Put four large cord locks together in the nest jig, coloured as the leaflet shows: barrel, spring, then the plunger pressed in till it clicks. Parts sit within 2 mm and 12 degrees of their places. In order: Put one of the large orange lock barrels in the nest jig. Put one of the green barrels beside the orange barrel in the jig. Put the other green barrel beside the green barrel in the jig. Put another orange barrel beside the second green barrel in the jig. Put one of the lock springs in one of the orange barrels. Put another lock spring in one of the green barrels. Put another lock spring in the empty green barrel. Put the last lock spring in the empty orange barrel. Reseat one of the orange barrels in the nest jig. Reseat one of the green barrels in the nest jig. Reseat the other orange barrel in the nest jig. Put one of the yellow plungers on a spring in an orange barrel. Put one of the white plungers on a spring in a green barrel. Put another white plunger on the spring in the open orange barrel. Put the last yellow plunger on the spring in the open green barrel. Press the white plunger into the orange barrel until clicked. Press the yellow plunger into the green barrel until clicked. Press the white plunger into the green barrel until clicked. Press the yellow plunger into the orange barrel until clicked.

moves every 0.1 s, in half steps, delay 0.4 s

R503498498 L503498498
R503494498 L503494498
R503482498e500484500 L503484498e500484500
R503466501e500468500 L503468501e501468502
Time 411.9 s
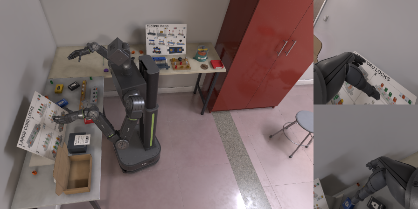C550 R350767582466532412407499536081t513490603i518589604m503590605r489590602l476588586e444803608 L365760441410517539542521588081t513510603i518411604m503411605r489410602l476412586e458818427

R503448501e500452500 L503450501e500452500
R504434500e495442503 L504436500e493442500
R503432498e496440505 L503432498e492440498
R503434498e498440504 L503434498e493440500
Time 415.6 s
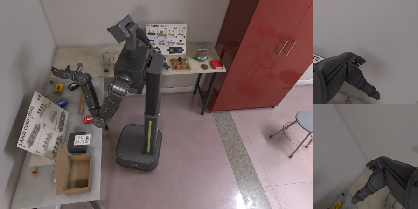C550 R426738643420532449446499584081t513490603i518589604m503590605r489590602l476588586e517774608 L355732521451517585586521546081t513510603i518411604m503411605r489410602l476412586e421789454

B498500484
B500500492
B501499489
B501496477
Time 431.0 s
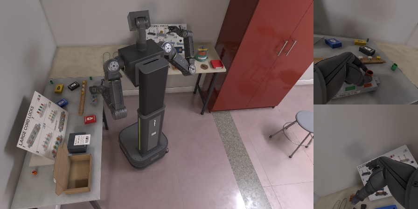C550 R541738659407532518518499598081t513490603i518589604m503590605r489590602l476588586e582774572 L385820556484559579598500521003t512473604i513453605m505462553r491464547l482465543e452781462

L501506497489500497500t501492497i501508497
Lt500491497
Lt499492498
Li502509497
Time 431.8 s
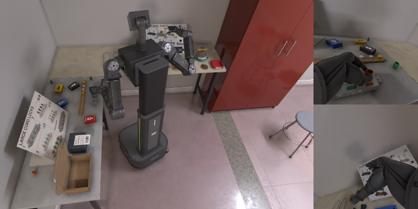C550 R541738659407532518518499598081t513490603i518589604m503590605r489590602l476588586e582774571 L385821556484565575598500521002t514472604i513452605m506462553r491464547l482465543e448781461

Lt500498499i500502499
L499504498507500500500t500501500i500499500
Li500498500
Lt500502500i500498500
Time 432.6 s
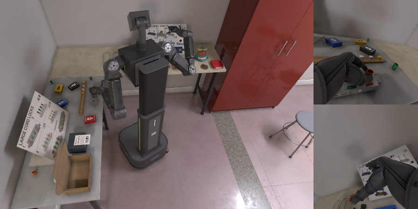C550 R541738659407532518518499598081t513490603i518589604m503590605r489590602l476588586e582774571 L385821555484561578598500520005t515473604i514450606m505462553r491464547l482465543e450781461

Li498495500m500501506r500501506l501502503
Li499500500m500500505l501502504
Lm500500504
Lr500500502l500500503
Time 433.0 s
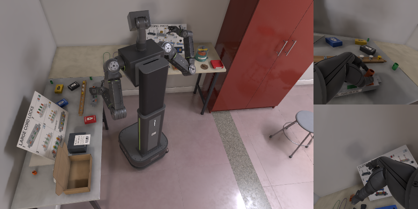C550 R541738659407532518518499598081t513490603i518589604m503590605r489590602l476588586e582774571 L385821555484560578598500521016t514480605i514441606m505463555r491465549l481465544e450781461

hold
L499498498
L499496498
hold
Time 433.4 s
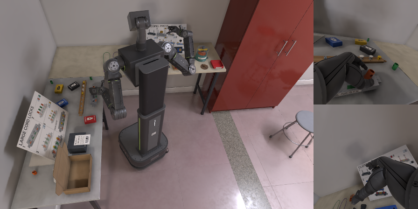C550 R541738659407532518518499598081t513490603i518589604m503590605r489590602l476588586e582774571 L385821555484560578598500520019t513483604i513439606m506464562r491466555l482467549e450781461

L500496500
hold
hold
hold
L497500499492500495500
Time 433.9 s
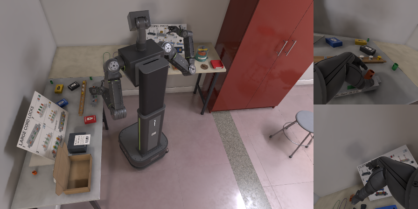C550 R541738659407532518518499598081t513490603i518589604m503590605r489590602l476588586e582774571 L385820555484560578598500520019t513483604i513439606m506464562r491466555l482467550e450781461

L497500502484502493500
L493498504474502488500e432504493
L494498506467504485500e420506501
L495498508462504481500e416510510
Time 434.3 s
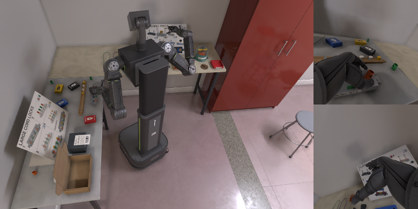C550 R541738659407532518518499598081t513490603i518589604m503590605r489590602l476588586e582774571 L385820555484561578598499521019t513483604i513439606m506464562r491466555l482467550e450781461

L495498508459504481500e421514521
L495498508459504481500e428518531
L495498508461504482500
L497498507464504485500
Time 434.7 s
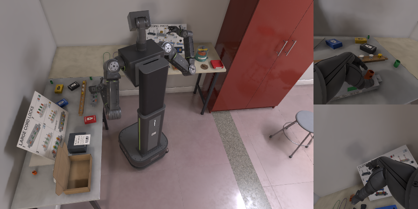C550 R541738659407532518518499598081t513490603i518589604m503590605r489590602l476588586e582774572 L385820556490574567598495520019t513483604i513439606m506464562r491466555l482467550e439782461

L495496510471504488500e505538561
L494494509474504488500e611564610
L492496505478502491500e679570657
L500502500479502489500e696550684
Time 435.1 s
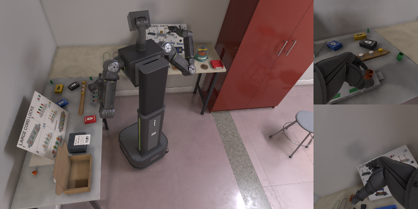C550 R540738659407532518518499598081t513490603i518589604m503590605r489590602l476588586e582774572 L385821557499587549598490519019t513483604i513439606m506464562r491466555l482467550e428785467

L506506499483500492500e640522648
L506508499
L501506497494500499500
hold
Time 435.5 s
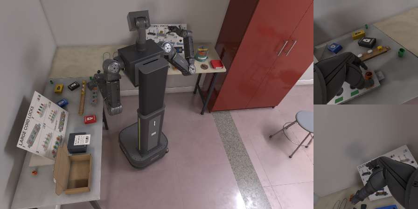C550 R540738659407532518518499598081t513490603i518589604m503590605r489590602l476588586e582774572 L383820558505592538597487519019t513483604i513439606m506464562r491466555l482467550e441793479

hold
hold
hold
L500498500t500496500i500506500
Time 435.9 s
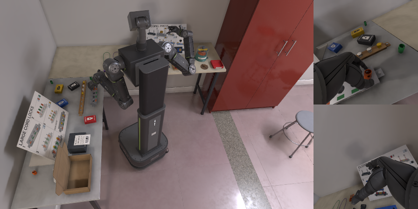C550 R540738659407532518518499598081t513490603i518589604m503590605r489590602l476588586e582774572 L384821557508594533597485519019t513483604i513439606m506464562r491466555l482467550e458795498

L500498500500498500500t500495500
Li500507500e506500510
Lt500496500i501507500
Lt500496500i501507500
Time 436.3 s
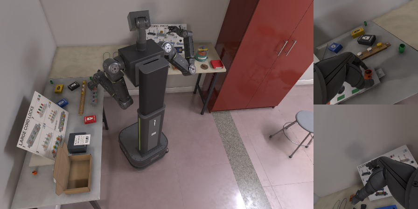C550 R541738659407532518518499598081t513490603i518589604m503590605r489590602l476588586e582774572 L384821557508594532597485519018t513482604i513440606m506464562r491466555l482467550e458795498

Lt500496500i501507500
Lt500496500i500504500
Lt500496500i500501499
Lt500497499i501507498
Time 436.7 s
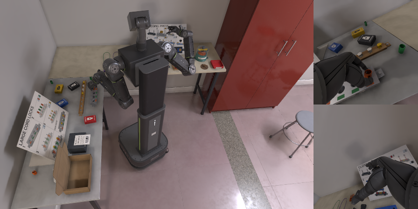C550 R541738659407532518518499598081t513490603i518589604m503590605r489590602l476588586e583774572 L385820558508594532597485520008t513477604i513448606m506464562r491466555l482467550e459795499

Lt501493498i502511496m500500498r500500498l501500498
Lm500500497
Lt501496499i500506498r500500497
L499498498m500500497l500500498
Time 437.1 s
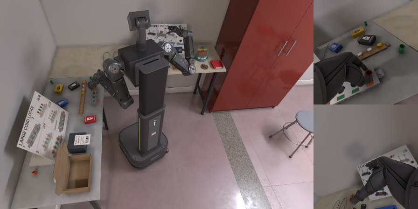C550 R541738659407532518518499598081t513490603i518589604m503590605r489590602l476588586e583774572 L384820558508594532597485520004t513474605i513450606m506464562r491466555l482467550e459795499

L500496500i500504499r500500498e506498510
L500496500i501505499m500500498r500499498e509498514
Le507498512
L499498498
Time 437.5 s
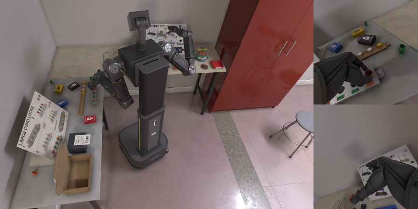C550 R540738659407532518518499598081t513490603i518589604m503590605r489590602l476588586e583774572 L384820558507594532597485520004t512474604i513452605m506464559r491466552l482467548e459795499

hold
hold
hold
L501496494513498506500e508494471
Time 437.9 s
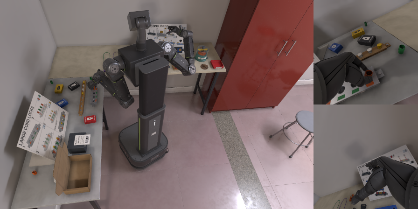C550 R541738659407532518518499598081t513490603i518589604m503590605r489590602l476588586e582774572 L384820558507594532597485520004t512474604i514452606m506464557r491465551l482467547e460795501

L502494492526496515500e517486440
L504492488536494520500e521478416
L503490486538492519500e521474413
L503492489529494512500t501495498l500499499e514478437
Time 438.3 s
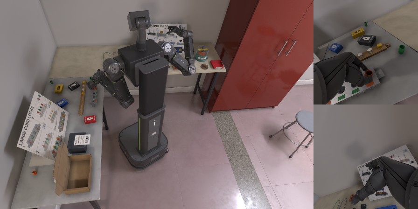C550 R541738659407532518518499598081t513490603i518589604m503590605r489590602l476588586e582774572 L384820558507594533597485520004t512474604i514452606m506464557r491465551l482467547e460795501

Lt501495499i500504499
L499500498508500502500
Lt501496499
hold
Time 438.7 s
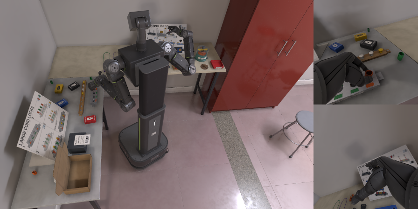C550 R541738659407532518518499598081t513490603i518589604m503590605r489590602l476588586e583774572 L385818557497587549597491522004t513474604i514452606m506464557r491465551l482467547e463793490

L499500498
hold
hold
L502500499498500508500e503496489
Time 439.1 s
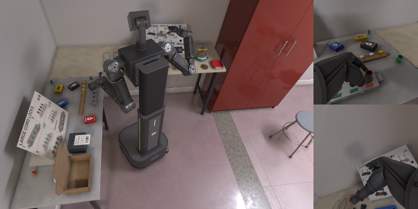C550 R541738659407532518518499598081t513490603i518589604m503590605r489590602l476588586e582774572 L385818557495584554597492521004t513474604i513452606m506464557r491465550l482466546e463791485

L502502499498498515500e501492478
L502504499498498515500e496492474
L499506498
L500506500503500505500e486496478
L498504501509500504500e484496475
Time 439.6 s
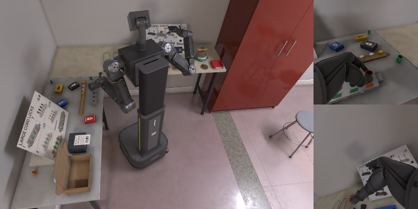C550 R541738659407532518518499598081t513490603i518589604m503590605r489590602l476588586e582774572 L385818557494584553597494522004t513475604i513452606m506464557r491465550l482466546e463790484

L499504498519500504500e485486457
L499506491530500507500e489478445
L501510487535500506500e493472440
L503512486532502506500e495472447
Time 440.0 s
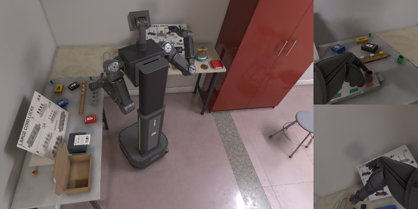C550 R541738659407532518518499598081t513490603i518589604m503590605r489590602l476588586e582774572 L385819557488584553597500522004t513475604i513452606m506464557r491465550l482466546e462789480

L501510490522502505500e493480462
L500510493e490488476
Le493496488
L499506498502500499500t498495499i501506498
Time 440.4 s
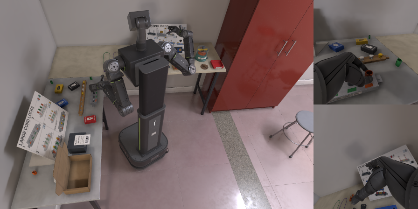C550 R541738659407532518518499598081t513490603i518589604m503590605r489590602l476588586e582774572 L385819556485576564597500522004t513475604i513452606m506464557r491465550l482466546e460787474

Li501507498m500499499
Lt497494499i501508497m500499498r500500499
Lt498494498i502509497r500499498l500500499
Lt498493498i502510496m500500498l500499498
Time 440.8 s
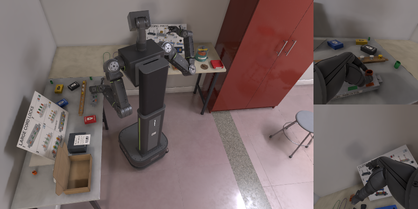C550 R541738659407532518518499598081t513490603i518589604m503590605r489590602l476588586e582774572 L385820555484569571598500522003t515474604i513452606m506464557r491465550l482466546e459784469

Lm500500498r500499498
L497496499m500500498r500499498e490498495
L497492499t501495499i500505499r500500499e485498491
Lt501497499i500502499m500500501r500500501e486498492
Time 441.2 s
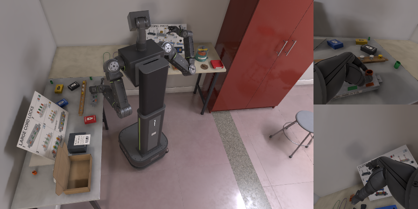C550 R541738659407532518518499598081t513490603i518589604m503590605r489590602l476588586e582774572 L385820555484568572598500522003t514473604i513452606m506463556r492465550l482466545e459784468

Lm500500502r500501502l501501501
Lt501496499r500501502l501501502
Lm500500502r500501502
hold
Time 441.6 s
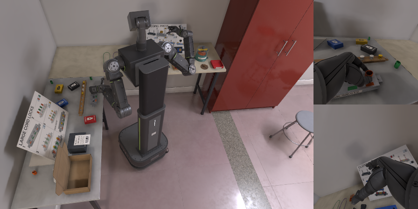C550 R541738659407532518518499598081t513490603i518589604m503590605r489590602l476588586e582774572 L385820555484569571598500522003t512474604i514453606m506463554r492464548l481465544e457784467

hold
hold
hold
L496500498
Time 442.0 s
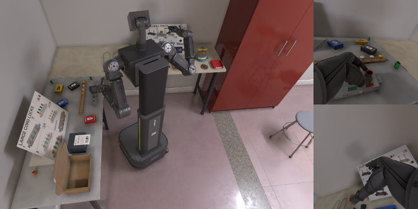C550 R541738659407532518518499598081t513490603i518589604m503590605r489590602l476588586e582774572 L385820555485569571598499522004t512474604i514452605m506463556r492465550l482466545e457784467

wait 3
L497502499504502500500e488496489
L497502499510504496500e478492481
L499506498512504497500e476490477
L498508497511502498500
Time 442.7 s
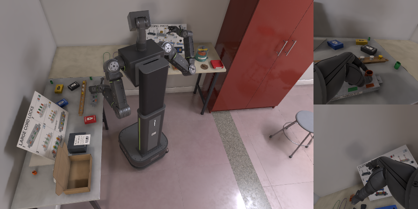C550 R541738659407532518518499598081t513490603i518589604m503590605r489590602l476588586e582774572 L385820555485569571598499522004t513474604i514452605m506463557r492465551l482466546e457784467

L498510497e488494489
L499510498e487496491
Le489498493
hold
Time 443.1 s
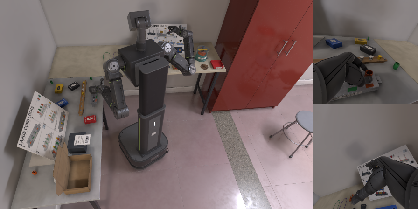C550 R541738659407532518518499598081t513490603i518589604m503590605r489590602l476588586e582774572 L385820555487565575598497520004t513474604i514453605m506463557r492465551l482466546e454783464

hold
hold
L499502498t500497499
Lt500499500i500501500e491498494
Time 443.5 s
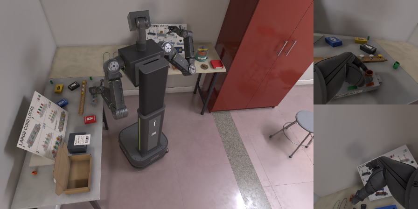C550 R541738659407532518518499598081t513490603i518589604m503590605r489590602l476588586e582774572 L385821555486564576598497520004t513474604i514453605m506463557r492465551l482466546e452782463

Lt500501500i500499500
L497502499t500501500
Lt500502500i500498500
Lt500503500i500497500
Lt500506500i499492500m500500501r500500501l500500501
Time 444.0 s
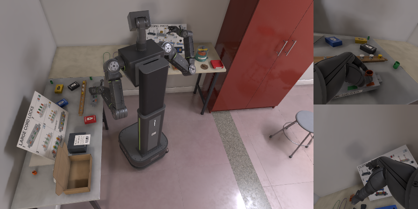C550 R541738659407532518518499598081t513490603i518589604m503590605r489590602l476588586e583775572 L385821555487564576598497520005t513475604i514452605m506463557r492465551l482466546e451782463

Lt500508500i499489500m500501503r500500502l500501502
Lt500505500r500500503l500501503
Lt500502500m500501503r500500502
Lm500500503r500500502
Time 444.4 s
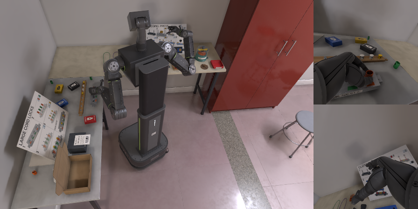C550 R541738659407532518518499598081t513490603i518589604m503590605r489590602l476588586e583775572 L385822555487564576598497520008t513477604i514450605m506463557r492465551l482466546e451782462

Li500499500l500500502
L497494499
L496484500r500500501
L484470501
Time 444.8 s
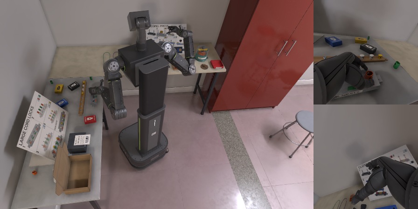C550 R541738659407532518518499598081t513490603i518589604m503590605r489590602l476588586e583775572 L385822555487564576598497520019t513483604i513439605m506464561r492465554l482467549e451782462

L466456502500496500500r500501501
L436448507497492499500
L406446512496486498500e412520522
L380454516493482497500e394526538
L366462516492478498500e391526552
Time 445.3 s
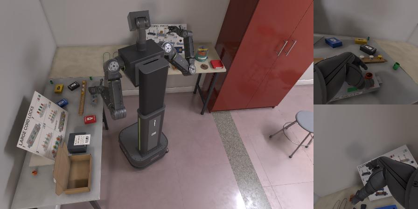C550 R541738659407532518518499598081t513490603i518589604m503590605r489590602l476588586e583775572 L384819555487564576598497520019t513483604i513439605m506463562r492465555l482467550e449782462

L360472517492476498500e393524563
L357478517493476500500e397520569
L358484518493476500500e403514575
L357490517493476500500e406508580
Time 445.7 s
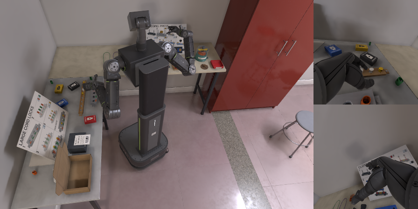C550 R541738659407532518518499598081t513490603i518589604m503590605r489590602l476588586e582774572 L368811557482566573596497527019t513483604i513439605m506463562r492466555l482467550e432786467

L358496518492476498500e411500584
L358502518492476498500e414496589
L358506518492476498500e418488594
L359512520492476498500e421482599
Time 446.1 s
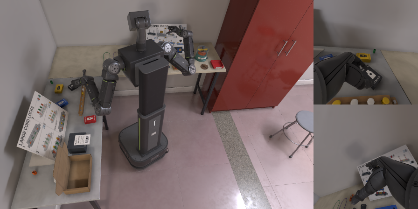C550 R540738659407532518518499598081t513490603i518589604m503590605r489590602l476588586e583775572 L347808560474569568592497538019t513483604i513439605m506463562r492466555l482467550e420788475

L360518522492478498500e423474603
L363528522493480500500e426466608
L382532520494484501500e439464598
L415532515e456470577
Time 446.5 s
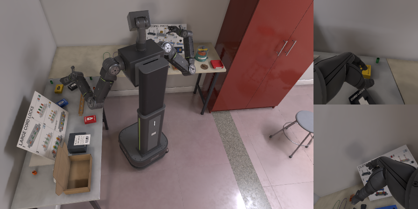C550 R540738659407532518518499598081t513490603i518589604m503590605r489590602l476588586e582774571 L320808563465572560586498552019t513483604i513439605m506463562r492466555l482467550e402787493

L451528512e474480549
L478520507
L493512504
L498506501500500500500
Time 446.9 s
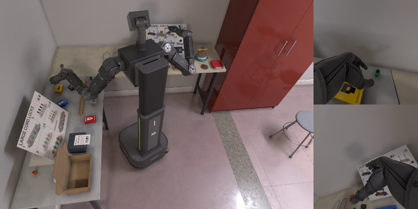C550 R540738659407532518518499598081t513490603i518589604m503590605r489590602l476588586e582774571 L300812567460575554580499560019t513483604i513439605m506463562r492466555l482467550e393783506

hold
hold
L502500499
hold
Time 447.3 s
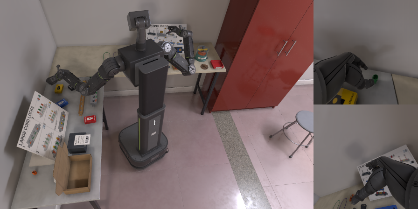C550 R540738659407532518518499598081t513490603i518589604m503590605r489590602l476588586e582774571 L294816568459575552579500562019t513483604i513439605m506463562r492466555l482467550e389780512

hold
hold
hold
L503498498
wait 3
L499502503499498498500
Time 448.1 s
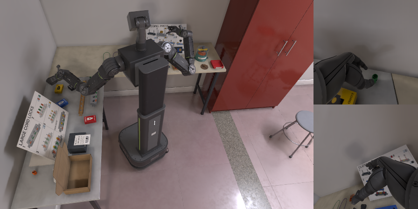C550 R540738659407532518518499598081t513490603i518589604m503590605r489590602l476588586e582774571 L294816568459575552579500562019t513483604i513439605m506463562r492466555l482467550e389780513

L495510508496496498500
L487530520494490494500
L479546527490484492500
L481542526490484492500
L490528518t500497500i500502500
